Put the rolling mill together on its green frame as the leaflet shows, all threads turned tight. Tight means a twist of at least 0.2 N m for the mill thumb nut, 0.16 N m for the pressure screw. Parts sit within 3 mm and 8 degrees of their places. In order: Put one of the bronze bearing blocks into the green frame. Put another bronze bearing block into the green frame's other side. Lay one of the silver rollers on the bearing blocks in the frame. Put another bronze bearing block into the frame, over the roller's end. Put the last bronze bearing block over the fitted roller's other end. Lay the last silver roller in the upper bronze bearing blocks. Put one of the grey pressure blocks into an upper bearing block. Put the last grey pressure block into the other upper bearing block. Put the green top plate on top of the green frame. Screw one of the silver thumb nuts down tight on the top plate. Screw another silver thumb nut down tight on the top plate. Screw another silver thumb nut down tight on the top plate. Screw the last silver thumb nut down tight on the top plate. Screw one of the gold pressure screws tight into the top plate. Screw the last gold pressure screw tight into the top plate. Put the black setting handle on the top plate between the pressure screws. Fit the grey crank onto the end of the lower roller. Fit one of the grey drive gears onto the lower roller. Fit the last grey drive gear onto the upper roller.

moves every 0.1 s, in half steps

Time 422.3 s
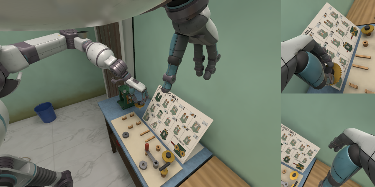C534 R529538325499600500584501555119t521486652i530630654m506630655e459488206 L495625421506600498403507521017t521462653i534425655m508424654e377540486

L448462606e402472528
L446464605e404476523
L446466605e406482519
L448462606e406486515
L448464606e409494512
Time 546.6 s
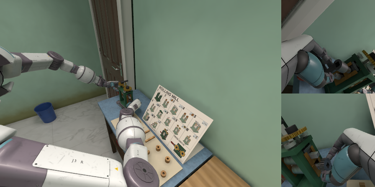C534 R478659456466551579586482548021t521528653i523583654m509556579e494611292 L448658508553516417416500446012t521460653i534428655m508427655e329580489

R494498508
R493498510
R493498510
R493498510
R494498508
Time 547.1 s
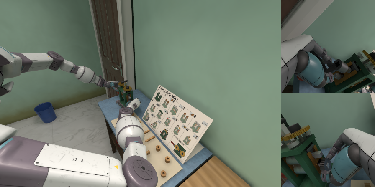C534 R477659459467551579586482548021t521528653i523583654m509556579e493612294 L448659508553516417416500446012t521460653i534428655m508427655e329580489

R492498507
R495498506
R497498503
Rt505527493
hold
hold
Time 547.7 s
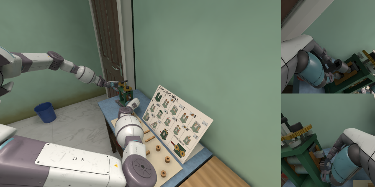C534 R476659460467551579586482548022t521527653i523583654m509556579e493613295 L448659508553516417416500446012t521460653i534428655m508427655e329580489

Rt503514498i502487497
Rt499500500i500499500
Rt500499500i500501500
hold
Rt501500500i500501500
Rt501500500
Rt501496500i500505500m500500501
Rt501492500i499511500m500499506
